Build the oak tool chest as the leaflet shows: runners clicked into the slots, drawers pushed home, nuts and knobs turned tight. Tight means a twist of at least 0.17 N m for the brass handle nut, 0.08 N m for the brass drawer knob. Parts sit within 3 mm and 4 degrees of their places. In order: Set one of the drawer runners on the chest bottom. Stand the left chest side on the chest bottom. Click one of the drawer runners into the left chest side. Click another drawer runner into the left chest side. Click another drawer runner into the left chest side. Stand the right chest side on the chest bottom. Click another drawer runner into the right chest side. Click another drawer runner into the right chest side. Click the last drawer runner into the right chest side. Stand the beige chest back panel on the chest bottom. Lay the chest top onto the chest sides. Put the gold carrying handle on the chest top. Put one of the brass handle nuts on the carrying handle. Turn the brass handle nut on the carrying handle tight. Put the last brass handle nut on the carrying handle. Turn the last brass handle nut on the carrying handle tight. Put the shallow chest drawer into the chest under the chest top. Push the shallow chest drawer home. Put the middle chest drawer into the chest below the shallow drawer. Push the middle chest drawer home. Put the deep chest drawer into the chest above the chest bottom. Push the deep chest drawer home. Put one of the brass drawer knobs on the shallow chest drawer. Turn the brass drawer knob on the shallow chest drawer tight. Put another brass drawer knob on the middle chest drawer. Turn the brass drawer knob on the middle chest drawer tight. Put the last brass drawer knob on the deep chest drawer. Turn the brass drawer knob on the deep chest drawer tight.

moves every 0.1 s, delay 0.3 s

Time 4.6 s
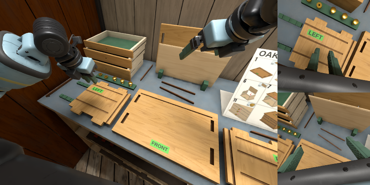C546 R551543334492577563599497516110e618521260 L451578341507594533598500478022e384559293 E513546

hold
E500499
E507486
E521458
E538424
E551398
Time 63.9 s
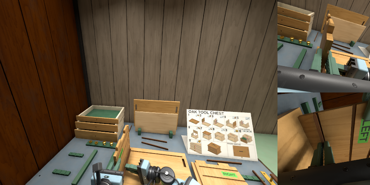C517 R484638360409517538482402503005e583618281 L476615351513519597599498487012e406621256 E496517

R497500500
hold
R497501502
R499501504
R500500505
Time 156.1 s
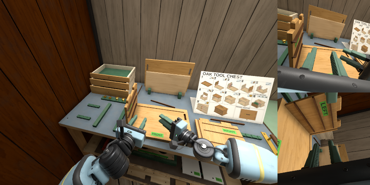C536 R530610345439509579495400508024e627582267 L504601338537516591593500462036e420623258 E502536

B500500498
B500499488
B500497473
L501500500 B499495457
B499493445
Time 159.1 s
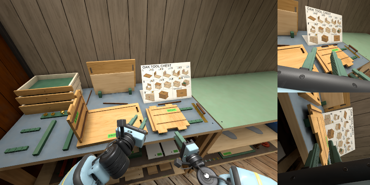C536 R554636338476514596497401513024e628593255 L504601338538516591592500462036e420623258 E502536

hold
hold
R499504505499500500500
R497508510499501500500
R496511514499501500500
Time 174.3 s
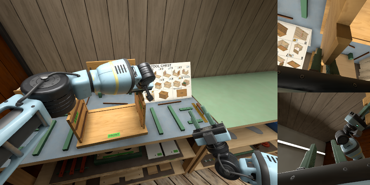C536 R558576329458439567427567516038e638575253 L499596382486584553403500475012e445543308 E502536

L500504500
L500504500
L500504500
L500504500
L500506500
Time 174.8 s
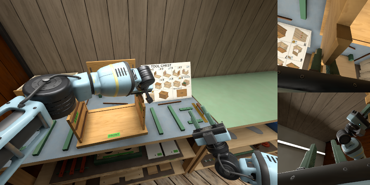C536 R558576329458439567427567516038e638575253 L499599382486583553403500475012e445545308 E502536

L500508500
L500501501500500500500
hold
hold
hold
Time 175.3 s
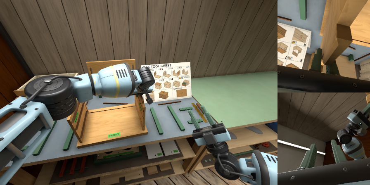C536 R558576329458439567427567516038e638575254 L499600382486583554403500475012e445546308 E502536

hold
L499501501500500500518
hold
L500500500
hold
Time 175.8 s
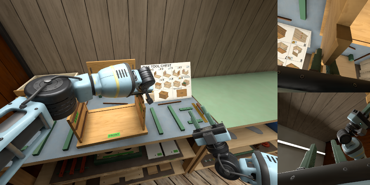C536 R558576329458439567427567516038e638575254 L499600382486583554403500475012e445546308 E502536

hold
hold
hold
hold
hold
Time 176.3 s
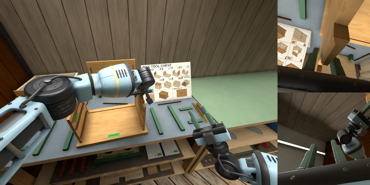C536 R558576329458439567427567516038e638575253 L499600382486583554403500475030e445546308 E502536

hold
hold
hold
hold
hold
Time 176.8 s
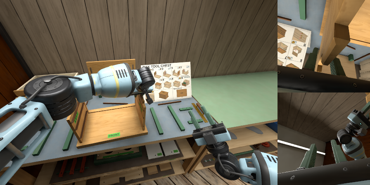C536 R558576329458439567427567516038e638575253 L499600382486583554403500475030e445546308 E502536

hold
hold
hold
L502489493
L504477485
L503467479499497499500
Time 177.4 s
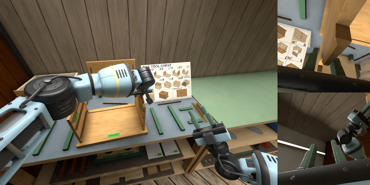C536 R558576329458439567427567516038e638575253 L499600382486583554403500475030e445546308 E502536

L498466477498493497503
L485470481498488496500
L471480488498485496500e476486497
L458489494498484495500e469491497
L450494499498484496500e464496496
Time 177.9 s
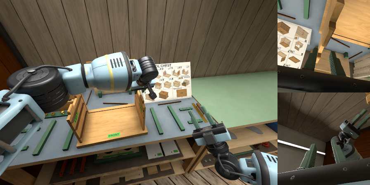C536 R558576329458438567427567516038e638575253 L499585373485584552405502468033e441539308 E502536

L448500502498485496500e464501495
L448502504499487497500e464503494
L449501504500488497500e465502492
L448504504499487497500e468503492
L448501504499487497500
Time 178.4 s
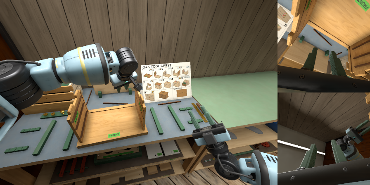C536 R558577329458439567427567516038e638575254 L475582371478587544419509442033e424535306 E502536

L450501503499487498500
L458499501500488498500
L469499500500490499500
L484499500
hold
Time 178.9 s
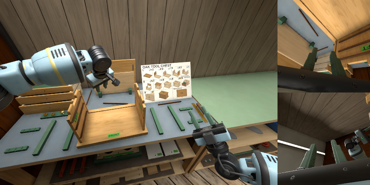C536 R558576329458439567427567516038e638575253 L447582372473589537435512425033e407537300 E502536

L500500500500500500500
hold
hold
B503497500
B508492500
B515486500
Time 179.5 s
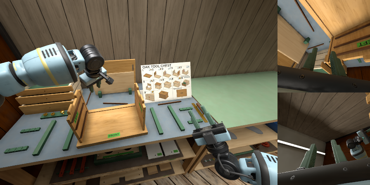C536 R558576329458439567427567516038e638575253 L441582372471589536440512421033e402537298 E502536

B521481499
B526477499
B530473499
B533469500
B536466499
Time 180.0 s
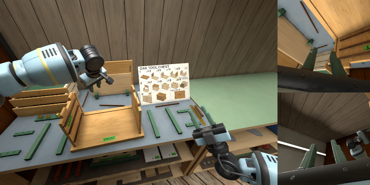C536 R558576329458439567427567516038e637575252 L441582372471589536440513421033e401537297 E502536

B538465499
B539465499
B538465499
B537465499
B535467500
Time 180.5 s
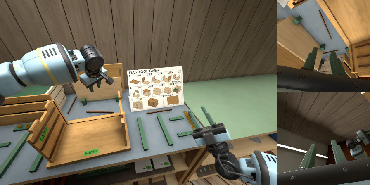C536 R558576329458439567427567516038e636575251 L441582372471589536440512421033e400537296 E502536

B532470500
B528474499
B524479499
B518483500
B513488500
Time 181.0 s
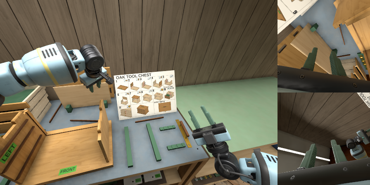C536 R558577329458439567427567515038e636575252 L441582372471589536440512421033e400537296 E502536

B507494500
hold
hold
hold
hold
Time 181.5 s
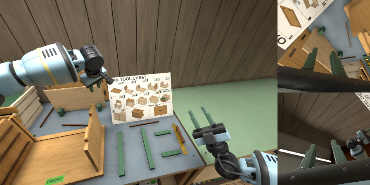C536 R558577329458439567427567515038e638575253 L441582372471589535440512421033e402537298 E502536

hold
hold
hold
hold
L494509498499496499500
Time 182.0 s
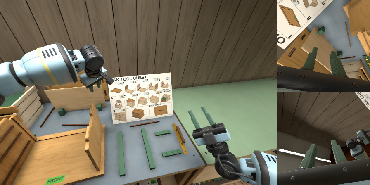C536 R558576329458439567427567516038e638575253 L441582372471589536440512421033e402537298 E502536

L488519495497492497500
L481527492496489496500
L477530490496487495500
L475534489496486495500
L475534489495485496500
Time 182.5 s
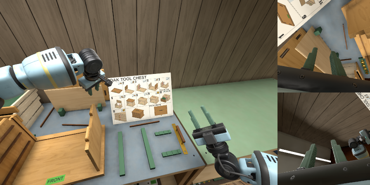C536 R558576329458439567427567516038e638575253 L438587370471591531447512416033e401539298 E502536

L476533489495485496500
L477534490495485496500e491513494
L478535491495485497500e494512496
L480535492495486498500
L483537494495487498500
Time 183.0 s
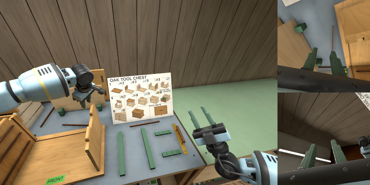C536 R558576329458439567427567516038e638575253 L424606364473595515473508404033e394548294 E502536

L486537497496488499500
L490533498498493499500
L493526499
L496514500
hold
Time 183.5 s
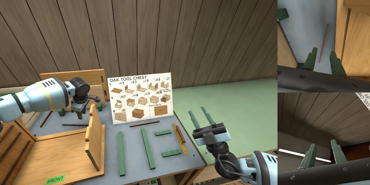C536 R558576329458439567427567516038e638575253 L415626360474597501497500400033e393557293 E502536

hold
hold
hold
L497511500500499500491
L494521501500499500483
L492527501
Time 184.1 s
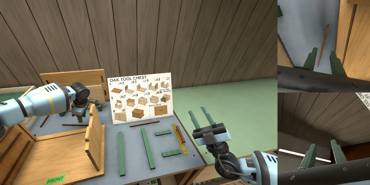C536 R558576329458439567427567516038e638575253 L413631360474597501498500400033e393560293 E502536

L492527501
L494525500
L496519500e505506501
L497510500e503501501
hold
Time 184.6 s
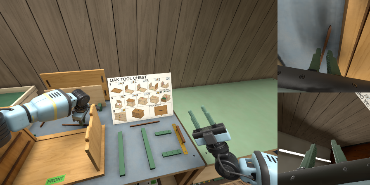C536 R558576329458439567427567516038e638575253 L410643360474597500499500400016e395565293 E502536

hold
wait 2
L500502500
L500504500
L500500500
hold
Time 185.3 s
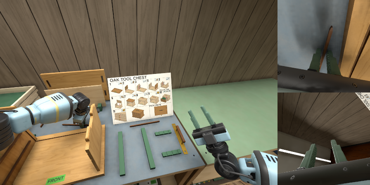C536 R558577329458439567427567516038e638575254 L409647361474597500499500400016e396567293 E502536

hold
hold
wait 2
L498498500
L496497500500499501500
L495496500
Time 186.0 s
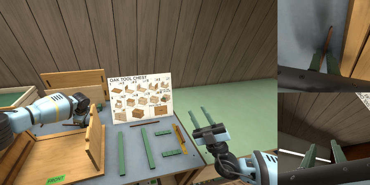C536 R558577329458439567427567516038e638575254 L409646361474597500499500400016e396567293 E502536

L496497500
L497498500
hold
hold
hold
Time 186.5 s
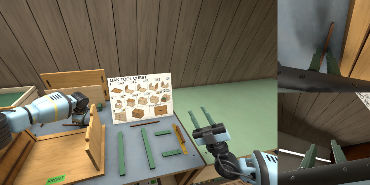C536 R558577329458439567427567516038e638575254 L407645361473596500499500400016e395567293 E502536

L500500500500500500484
hold
hold
hold
hold
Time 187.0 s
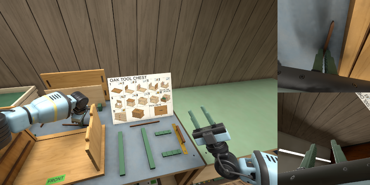C536 R558577329458439567427567516038e638575254 L407645361473596500499500400005e395567293 E502536

hold
L500487500
L499474501500501499500
L500463505502502496500
L501459507503504493500
L506460512505506491500
L513463514507508490500
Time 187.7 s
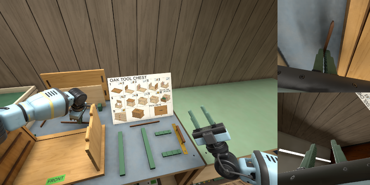C536 R558576329458439567427567516038e638575254 L407637361475597501498501400005e393564292 E502536

L521462513508510490500e491485495
L525459509509510490500e491484495
L529459505508510491500e493486495
L530459503508510491500
L532460501508510492500
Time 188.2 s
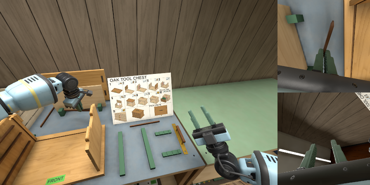C536 R558577329458439567427567516038e638575253 L414616367493599515485514402005e387556289 E502536

L531460499508509492500
L532459498508510492500
L532460498508510492500
L532461498509510492500e499490499
L530461498510511492500e498490498
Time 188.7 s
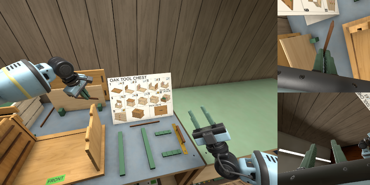C536 R558577329458439567427567516038e638575254 L430593369512594530472533410005e384550287 E502536

L527465498510511492500e497494497
L523469499510510492500
L517477499509509493500
L511484500507507495500
L506493500
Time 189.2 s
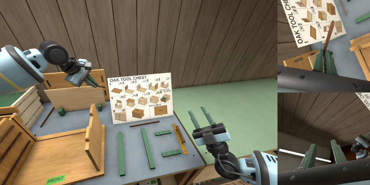C536 R558576329458439567427567516038e638575254 L447573368533585542461553425005e383545286 E502536

L502498500
hold
hold
B496500503
B485498512
B471495524
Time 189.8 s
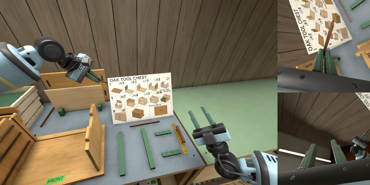C536 R558576329458439567427567516038e638575253 L451567368541579546459561432005e382545285 E502536

B457493535
B448491542
B444491545
B446491543
B453492538
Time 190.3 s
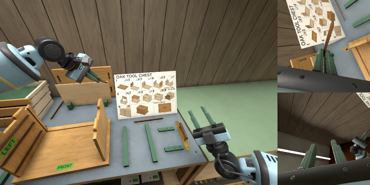C536 R558577329458439567427567515038e638575253 L451567368541579546459561432005e382545284 E502536

B463494530
B478496519
hold
hold
hold
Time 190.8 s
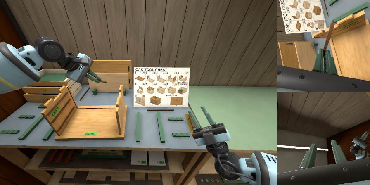C536 R558576329458438566427567516038e638575255 L451566368541579546459561433005e382545286 E502536

hold
hold
hold
hold
hold
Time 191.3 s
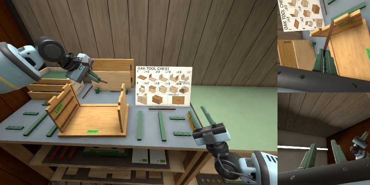C536 R558577329458439567427567515038e638575253 L451567368541579546459561432005e382545285 E502536

hold
hold
R497501500498497503500 L504501497502498496500
R494503501496494507500 L509500494505496492500
R491504502494491510500 L513488490507495489500
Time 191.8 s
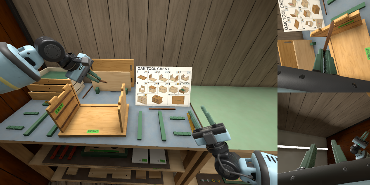C536 R558576329458439567427567516038e638575253 L451567368541579546459561432005e382545285 E502536

R490504502492489512500 L516473487508494486500
R489504501492489512500 L518464485509493485500
R489505501492489512500 L517461485509493485500
R490504502492489512500 L515462486509494486500
R491504503491489513500 L514465487509494485500
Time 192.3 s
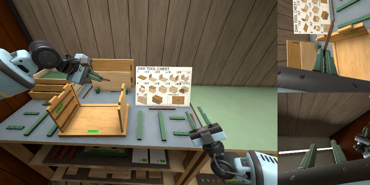C536 R555578330458439567418557500038e636577256 L456561364548567557474573436005e378547281 E502536

R491504503491489513500 L512472488509494485500e493500492
R491505503492489512500 L509479489510494485500
R491504503492489512500 L506487490510494486500
R492504503491489512500 L503497491510494486500
R493504504491490513500 L500508493511495486500
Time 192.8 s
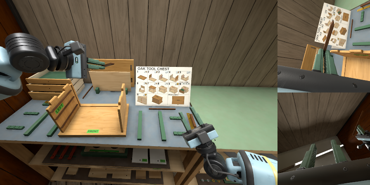C536 R550580331459439568409534475038e633581259 L465542357555541573504586449005e374546277 E502536

R493505504491490513500e495502507 L498519495512496486500
R494504504491490512500 L495531498511497488500
R494504504491491511500 L493540499510498491500
R494504504491491511500 L492545501509500494500
R495504504491490512500 L492548503508501496500
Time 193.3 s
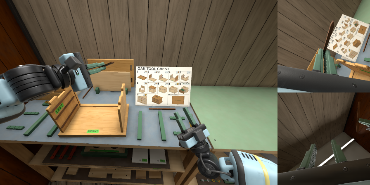C536 R545583333459441570412506453038e630583262 L466543353554510584531590469005e371558271 E502536

R496504505491491513500 L492550504507503498500
R495505505490491513500 L492552505507504500500
R495505505490491513500 L493552505507505502500
R496505505490491513500 L494553506506506503500
R496504505490491513500 L494554506505507506500
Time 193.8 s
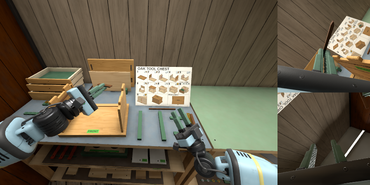C536 R542585335460444572423477440038e628585264 L462568353555491583540590483005e372582260 E502536

R496504506490491513500 L495553506505509508500
R496505506490492513500e497499505 L498550506505511509500e527528494
R496505505489492513500 L500547506505513510500e523519503
R497504505489492513500 L501541505505514511500
R497505506489493513500 L502533504504514512500
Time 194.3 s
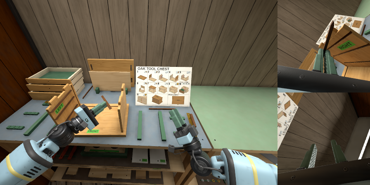C536 R540587338460448576444448435038e626586266 L459597356567488573530595488005e384606249 E502536

R496505506489493513500 L504528503504514512500
R496505505489493513500 L505523503504514512500
R497505505489494513500 L506519502503514512500
R496504505489494513500 L505515502503513512500
R497503504493496509500 L503509501502509508500
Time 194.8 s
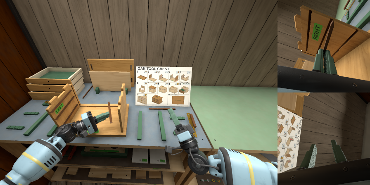C536 R538590341461455580469424443038e624587267 L459618358585498553507599492005e392611255 E502536

hold
hold
L500500500
R500500500499500500500 L500500501500500500500
R499502502496498505500 L504504502501504503500
